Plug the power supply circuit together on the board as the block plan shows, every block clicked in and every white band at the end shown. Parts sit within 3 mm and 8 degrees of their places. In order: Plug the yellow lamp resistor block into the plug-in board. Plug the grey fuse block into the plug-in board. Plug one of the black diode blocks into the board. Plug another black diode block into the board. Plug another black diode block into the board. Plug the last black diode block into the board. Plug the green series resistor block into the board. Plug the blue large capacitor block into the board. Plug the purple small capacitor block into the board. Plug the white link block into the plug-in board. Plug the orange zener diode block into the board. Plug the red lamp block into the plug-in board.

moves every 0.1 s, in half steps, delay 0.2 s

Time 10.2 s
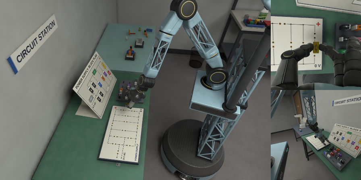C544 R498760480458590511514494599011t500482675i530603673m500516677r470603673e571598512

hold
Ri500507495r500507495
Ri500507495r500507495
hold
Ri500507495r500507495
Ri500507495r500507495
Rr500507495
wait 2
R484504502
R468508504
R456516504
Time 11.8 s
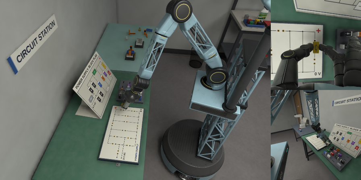C544 R489764481459590511514494599011t500482675i530605672m500516677r470606672e566602513

R498522500
R500520500
R500520500
R500520500
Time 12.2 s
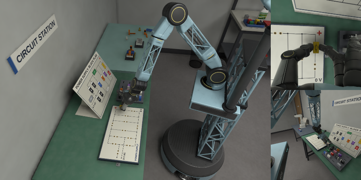C544 R487769481459590511514494599011t500482675i530605672m500516677r470606672e561606513

R500520500
R502520500
R500518500
R502516500
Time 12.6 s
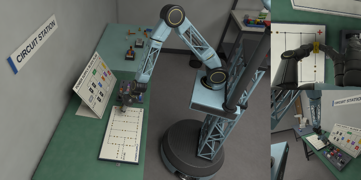C544 R487773481458590511514494599011t500482675i530605672m500516677r470606672e558609513

hold
R500508500
R500502500
R500496500
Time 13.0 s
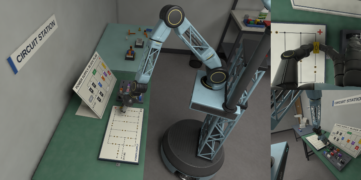C544 R487773481458590511514494599011t500483674i530605672m500517677r470606672e557610513

R500492500
R500492500
hold
hold
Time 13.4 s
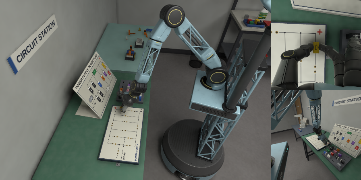C544 R487773481459590511514494599011t500482675i530605672m500516677r470606672e558610513

Rt500515494i500504498m500476489r500504498
R500494500t500501500i500501500m500499500r500501500
R500496500t500499500m500501500
R500498500
R500496500t500500499
R502492500t500499499i500502499m500500499r500501499
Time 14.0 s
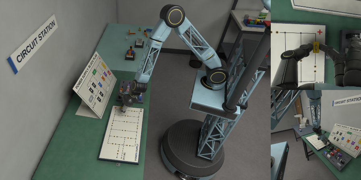C544 R487773481458590511514494599015t500481676i530607671m500519678r470607671e558609513

R502476500t500497499m500502499r500502499
R505460505500498500500
R514452525500488500500t500498500i500503498r500506496
R524456548500476502500t500498501i500510493m500501501r500508494
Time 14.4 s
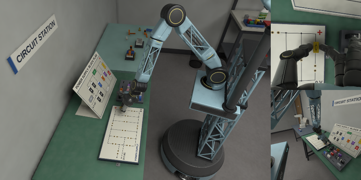C544 R487771481458590511514494599017t500479675i530606672m500520677r470604673e559608513

R527468561499468504500i500513490m500501501r500514490
R529484563499466504500t500498501i500512491m500501501r500511492
R528494557499468502500i500509492r500509493
R527500551499470502500i500505496m500501500r500510491
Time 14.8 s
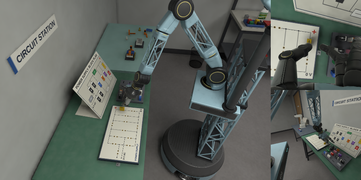C544 R490762489455589505499494600022t500477675i530614666m500521678r470609670e570599518

R526500547499472502500i500505496r500510492
R524502548499472502500r500510491
R524502548499472502500r500507494
R522502548499474502500i500502498
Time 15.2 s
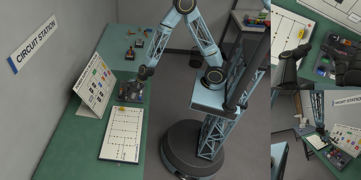C544 R496761500454588494477494597024t500476676i530623659m500522678r470617663e576598534

R524500550497474503500
R525502552497472503500r500503497
R526502556497470503500
R526502556498468500500r500502498
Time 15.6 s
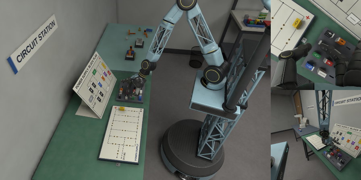C544 R501761509454587484458494591024t500476676i530623659m500523678r470623659e583600550

R526502559496466501500r500504497
R529502563497464503500
R531502569497462503500r500502498
R531502569497460503500
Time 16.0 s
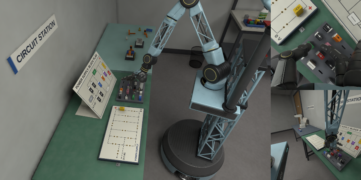C544 R507761520458587473438495579024t500476676i530623659m500523678r470623659e593604567

R530504567494462501500
R531502569494462501500
R531502569496462501500
R530504567496460501500
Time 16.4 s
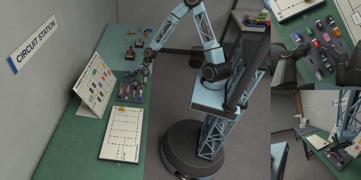C544 R513762534465585460419495559024t500476676i530623659m500523678r470625657e605611583

R530508567496460499500
R528510567496462499500
R527514563496464499500
R523518554498474499500
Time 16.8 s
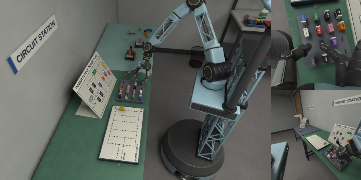C544 R520762548477583449406495533024t500476676i530623659m500523678r470625657e612618593

R518518543498486499500
R511512522
hold
R500500500502500500500
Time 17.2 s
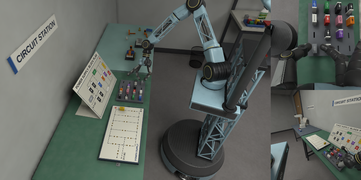C544 R526765560488582444401495515024t500476676i530623659m500523678r470625657e615625600

hold
R500502500
R497510497
R496520493502498500500
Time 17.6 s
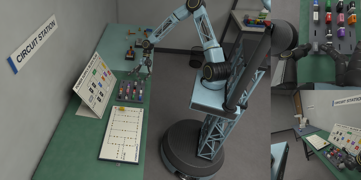C544 R526766561488582444401495514024t500476676i530623659m500523678r470625657e615625600

R496528493
R499532496
R500528500
R500520500
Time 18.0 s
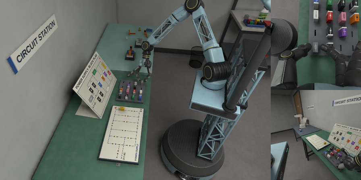C544 R526770560489582444401496513024t500476676i530623659m500523678r470625657e612627601

R500510500
R500504500
hold
hold
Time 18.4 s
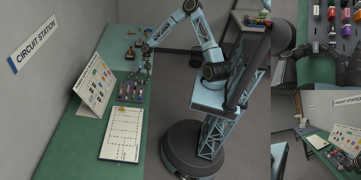C544 R526774560489582444401496513024t500476676i530623659m500523678r470625657e610630602

Rt500503500i500502498m500497500
Rt500505500m500496500
Rm500496500
Rt500505500m500496500
Rt500505500m500496500
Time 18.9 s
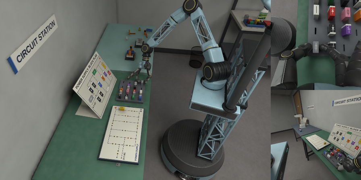C544 R526774560489582445401495513020t500478676i530622659m500521678r470625657e610630602

Rt500505498i500502498m500492497r500499501
Rt500516493i500499501m500474488r500494505
Rt500526486i500495504m500460476r500493506
R500488500t500529484i500492506m500456473r500492506
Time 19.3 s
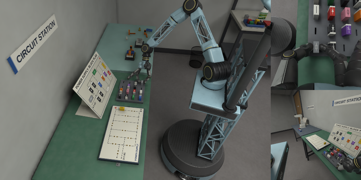C544 R526774560489582445401495513014t500481676i530622660m500518678r470624657e610630602

R500470500t500529485i500491507r500492506
R497446488i500492506m500456474r500492506
R492428467i500492505r500492505
R484430440r500492505
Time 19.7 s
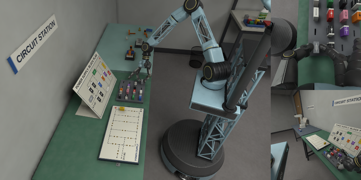C544 R526770560489582445401496513011t500483675i530614666m500517677r470614665e611628601

R477454413i500496503r500492505
R474480397i500494504r500492505
R471494388i500495503r500492505
R471498388i500500499r500494503
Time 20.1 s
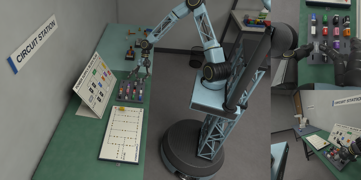C544 R522758546489583445401496513011t500483675i530607671m500517677r470605671e611618593

R470500390i500501499
R470500390i500498501r500498501
R472500390i500495503r500497501
R471500388
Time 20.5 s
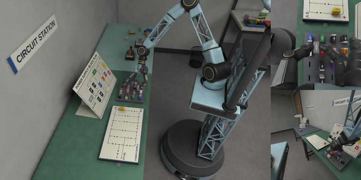C544 R516758523489583445401496513011t500483675i530604672m500517677r470598675e600616586

R472500390
R472500390
R472500390499502502500
R472500390
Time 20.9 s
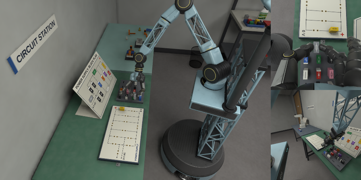C544 R510758499489583445401496513011t500483675i530599675m500517677r470595676e587615576

R472500390
R470498390
R470500390
R472500390
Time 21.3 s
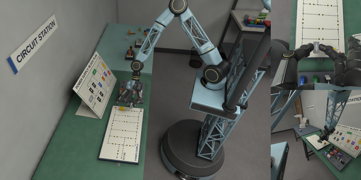C544 R504759476489582445401496514011t500483675i530599675m500517677r470595676e574615564

R471500388
R472500390
R472500390
R472498390
